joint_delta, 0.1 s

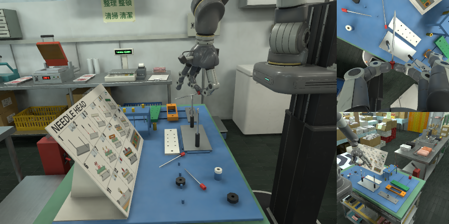R joints -41 12 -15 128 -22 50 77, 430 141 245, 4 -15 -99, 53 -83 15, 5, tips 0 -17 158, 30 95 176, 0 12 160, -30 99 175. Torso joints 883. Base. Camera 541 902 458, 1 -94 -35, -100 0 -3

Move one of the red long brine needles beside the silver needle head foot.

R474511488486516535648495t500504498i500500500m500494497r500500500 B500500500
